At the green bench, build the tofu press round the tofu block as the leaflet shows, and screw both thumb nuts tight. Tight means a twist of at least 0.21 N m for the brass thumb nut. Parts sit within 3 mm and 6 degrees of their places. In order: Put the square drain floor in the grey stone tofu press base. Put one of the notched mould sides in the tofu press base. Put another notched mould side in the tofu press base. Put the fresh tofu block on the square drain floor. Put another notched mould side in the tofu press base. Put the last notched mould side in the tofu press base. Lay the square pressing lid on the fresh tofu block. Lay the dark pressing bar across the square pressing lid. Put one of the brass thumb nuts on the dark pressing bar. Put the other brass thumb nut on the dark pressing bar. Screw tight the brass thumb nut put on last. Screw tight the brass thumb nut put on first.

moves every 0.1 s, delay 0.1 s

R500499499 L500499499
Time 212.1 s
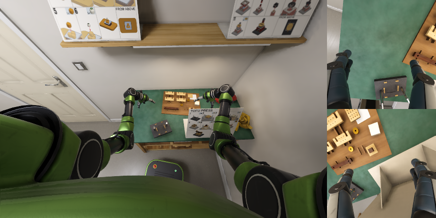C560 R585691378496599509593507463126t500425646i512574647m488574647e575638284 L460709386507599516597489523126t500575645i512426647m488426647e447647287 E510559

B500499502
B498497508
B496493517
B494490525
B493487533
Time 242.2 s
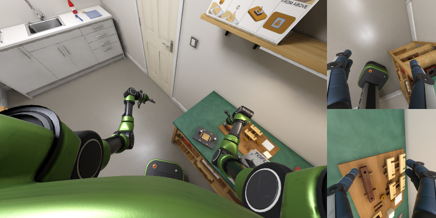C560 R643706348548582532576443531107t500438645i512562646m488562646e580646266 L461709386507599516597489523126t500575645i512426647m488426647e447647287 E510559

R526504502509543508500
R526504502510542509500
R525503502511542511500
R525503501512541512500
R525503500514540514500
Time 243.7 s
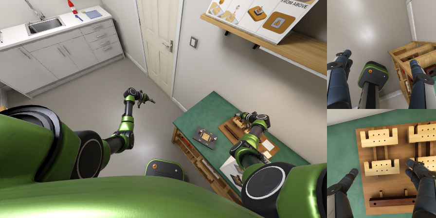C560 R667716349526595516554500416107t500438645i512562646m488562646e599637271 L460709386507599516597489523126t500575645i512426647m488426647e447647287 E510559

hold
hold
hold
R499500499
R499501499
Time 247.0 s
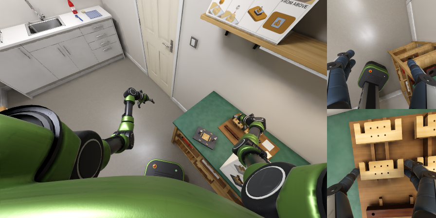C560 R667723349526595517554500416097t500443645i512557646m488557646e602635273 L460709386507599516597489523111t500565646i512437647m488437647e447647287 E510559

Rt500506500i500494500m500494500 Lt500489500i500511500m500511500
Rt500502501i500498501m500498501 Lt500489500i500511500m500511500
Rt500507501i500495501m500495501 Lt500489500i500511500m500511500
Rt500511501i500492501m500492501 Lt500489500i500511500m500511500
Rt500513501i500490501m500490501 Lt500489500i500511500m500511500
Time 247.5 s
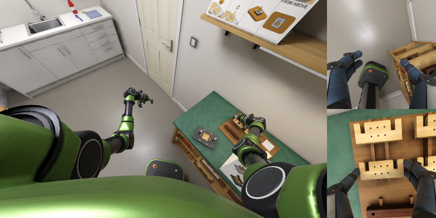C560 R667723349526595517554500416092t500445646i512555647m488555647e602635273 L460709386507599516597489523079t500549646i512452647m488452647e447647287 E510559

Rt500513500 Lt500489500i500511500m500511500
Rm500490500 Lt500488500i500512500m500512500
Lt500488500i500512500m500512500
Ri500489500 Lt500488500i500512500m500512500
Lt500487500i500513500m500513500
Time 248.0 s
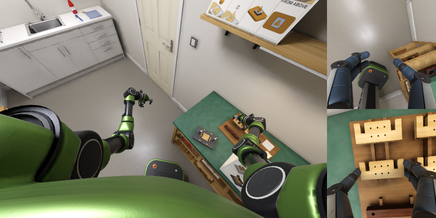C560 R667723349526595517554500416091t500446645i512555647m488554646e602635273 L460709386507599516597489523045t500532646i512469647m488469647e447647287 E510559

Lt500497499i500502499m500502499
Lt500494498i500505499m500505499
Lt500495500i500505500m500505500
Lt500495499i500504499m500504499
Lt500494499i500505499m500505499
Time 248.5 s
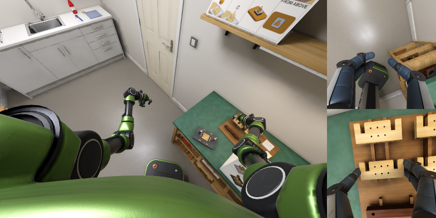C560 R667723349526595517554500416091t500446645i512554646m488554646e602635273 L460709386507599516597489523027t500522645i512478646m488478646e447647287 E510559

Lt500501500i500500501m500500501
Lt500497500i500502500m500502500
Lt500502501i500499501m500499501
R499495499 L504499496502502501500t500499500i500502499m500502499
R499490499 L512497492505504503500t500501501i500501500m500501500
R495482499500497499500 L527495485509509506500
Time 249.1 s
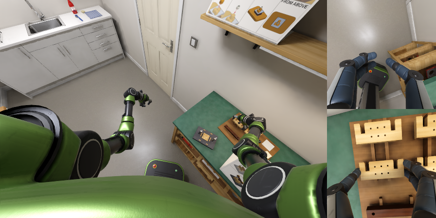C560 R667722349526595517554500416091t500446645i512554646m488554646e601635272 L462708386506598517597490522019t500518645i512482646m488482646e447648286 E510559

R489475498500494498500 L542493477513514508500
R476473498500486496500 L554491473516520508500
R461475499501478494500 L561489471517524506500
R447480499503470492500 L564488472516527503500
R438484500505465491500 L566488474514529500500
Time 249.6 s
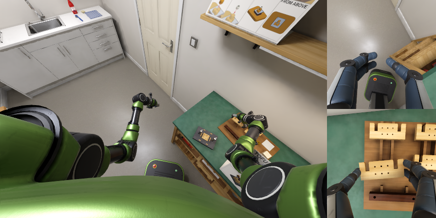C560 R657713349527593523570497429091t500446645i512554646m488554646e591642266 L482705377504593535600498494020t500519646i512482646m488482646e452652272 E510559

R433486501508463490500 L566488476512531496500
R431486502510462490500 L566488477510532491500
R430485502512462490500 L565488476508533486500
R431484502514462490500 L565488476506533481500
R432484502517463490500 L564487475504532477500
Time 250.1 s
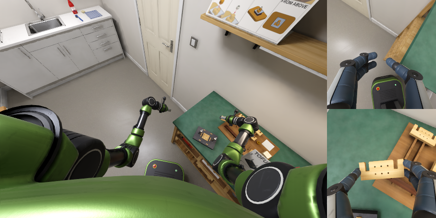C560 R630707350522585549596492472091t500446645i512554646m488554646e576650255 L510700368531586541587492452020t500519646i512482646m488482646e454652270 E510559

R433484502519464491500 L563487475502532473500
R434484502520465491500 L562487473501530470500
R434484502521465491500 L561487471499529467500
R435484502522466491500 L558487470498526466500
R435485501523467491500 L555488470496524465500
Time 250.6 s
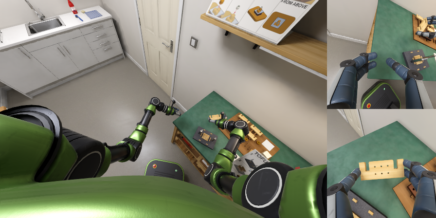C560 R603700351501566575597480516091t500446645i512554646m488554646e566653245 L537695357574563521552465422020t500519646i512482646m488482646e458650279 E510559

R436486501525467491500 L545489474496519469500
R437486500525468491500 L533491480496514476500
R439487500526469491500 L519494487497508484500
R441488499525471491500 L509496493
R450490499522475493500
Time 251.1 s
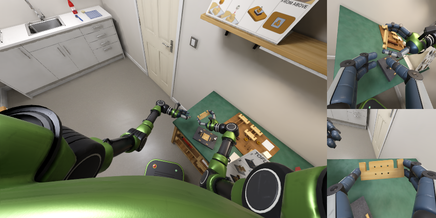C560 R580695352474542587581461543091t500446645i512554646m488554646e561653240 L550692350592538503524450417020t500519646i512482646m488482646e463646288 E510559

R462492499517481495500
R476495499511488497500
hold
hold
hold
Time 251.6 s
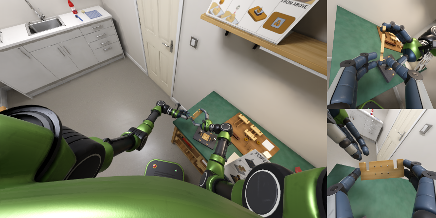C560 R567692352458527587569447550091t500446645i512554646m488554646e560653238 L551692350593536503522449417020t500519646i512482646m488482646e464645290 E510559

hold
hold
hold
L499499498
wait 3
L504501499501501500500
L509504499501501501500
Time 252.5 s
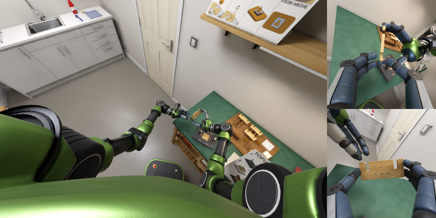C560 R567692352458527587569447550091t500446645i512554646m488554646e560653238 L551691349593536503522449417020t500519646i512482646m488482646e464645289 E510559

L518507499
L524510499
L525509499
L522508499
L514505499
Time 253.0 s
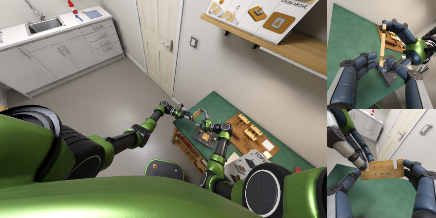C560 R567692352458527587569447550091t500446645i512554646m488554646e560653238 L558695350593537502522450416020t500519646i512482646m488482646e470642295 E510559

hold
hold
hold
hold
hold
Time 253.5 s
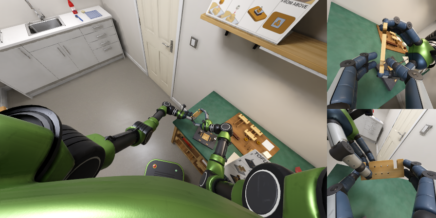C560 R567692352458527587569447550091t500446645i512554646m488554646e560653238 L561696350593537502522450416020t500519646i512482646m488482646e471641296 E510559

hold
hold
L500498499
hold
hold
L499499499
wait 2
Lt500494500i500504500m500504500
hold
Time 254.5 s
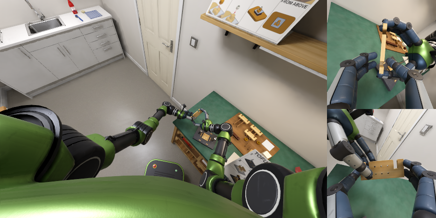C560 R567692352458527587569447550091t500446645i512554646m488554646e560653238 L561696350593537502522450416018t500518646i512483646m488483646e471641296 E510559

Lt500494500i500504500m500504500
Lt500494500i500505500m500505500
Lt500494500
Lt500499499i500505500m500505500
Li500505500m500505500
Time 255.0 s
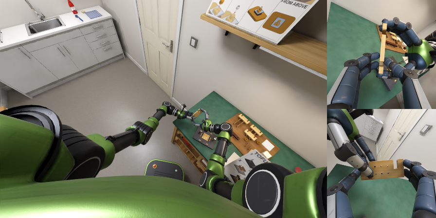C560 R567692352458527587569447550091t500446645i512554646m488554646e560653238 L561696350593537502522450416005t500511646i512488647m488489647e471641296 E510559

Lt500495498i500502499m500502499
Lt500489496i500504498m500504498
Lt500484494i500507497m500506497
Lt500484493i500508496m500508496
Lt500486494i500509496m500509496
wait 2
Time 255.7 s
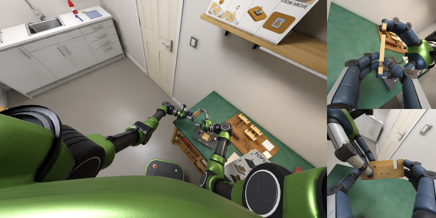C560 R567692352458527587569447550092t500446645i512555647m488555646e560653238 L561696350593537502522450416003t500509645i512489646m488490646e471641296 E510559

Rt500506501i500495501m500495501
Rt500501500i500500501m500500501
Rt500499500i500502500m500502500
Rt500497500i500503500m500503500
Rt500496500i500503500m500503500
Rt500492500i500506500m500506500
Rt500494500
Ri500503500m500503500
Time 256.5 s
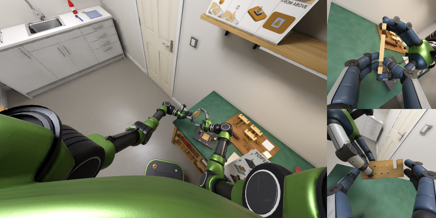C560 R567692352458527587569447550106t500438645i512561647m488561647e560653238 L561696350593537502522450416003t500509645i512489646m488489646e471641296 E510559

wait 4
R500498497
R502497492
R507494484499501500500
R514492476497502500500
R523490470493506500500 L500498498501499501500
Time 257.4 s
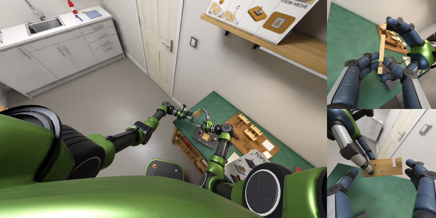C560 R570691348458528587569448550108t500437645i512562647m488562647e559654236 L561696350593537502522450416003t500509645i512489646m488489646e471641296 E510559

R533491469487512500500 L502496495501498503500
R543492471481519500500 L506492490500495507500
R551493474475524501500 L511488484500492512500
R557494477473528501500 L517484476499488517500t500488495i500510496m500510496
R562496479472530502500 L523482468499485522500
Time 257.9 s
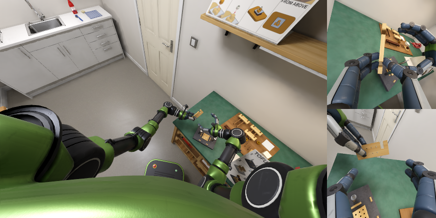C560 R587689337479550584581460544108t500437645i512562647m488562647e556653233 L565693346587548509534453418003t500509645i512489646m488489646e468646285 E510559

R564498481473532502500 L529484462499483526500
R566500483474533502500 L533489458499481528500
R566501485475534502500 L534496455500480528500
R567503486477534502500 L534505453500480528500
R567504488479534502500 L529514452500481528500
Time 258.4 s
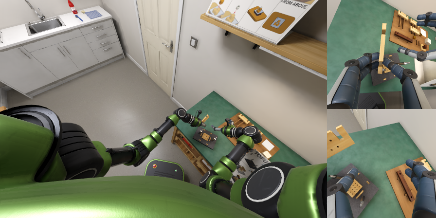C560 R615690331511577563595474515108t500437645i512562647m488562647e563653240 L577692331558577526567472432003t500509645i512489646m488489646e468650271 E510559

R567506489481534502500 L521523453500482528500
R567508491483535503500 L510530459501485525500
R567510491486535504500 L499535468501488521500
R567512492488535504500 L492540479501492515500
R567514493491535505500 L492542489
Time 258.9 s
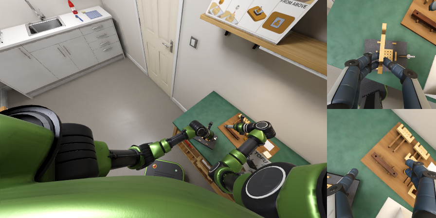C560 R642694327530589533594478475108t500437645i512562647m488562647e575651250 L580704316524591535585498447003t500509645i512489646m488489646e475649267 E510559

R566517494494536506500 L494539495
R566520494497536508500 L497532498
R565523493500536510500 L498521499
R564526491503535512500
R558529491505532513500
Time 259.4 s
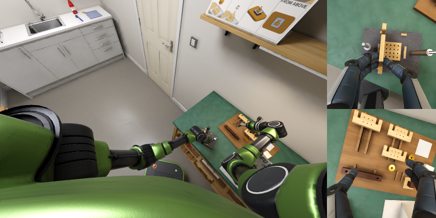C560 R669703325529595513573486433108t500437645i512562647m488562647e593644258 L579716315520591535585501448003t500509645i512489646m488489646e476649267 E510559

R549532492507526512500
R534530494506519509500
R519526495505512505500 Lt500489495i500511495
R508517497503506502500
R502509498
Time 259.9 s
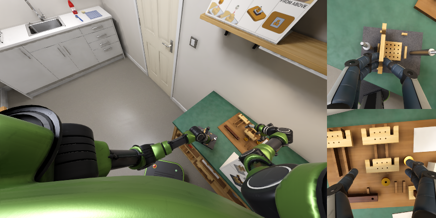C560 R683715323520597513554500416108t500437645i512562647m488562647e607635262 L579716315520592535585501448003t500509645i512489646m488489646e476649267 E510559

hold
hold
L499500499
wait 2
R498500500 L499501500501499501500
R499501500 L499504500501499502500
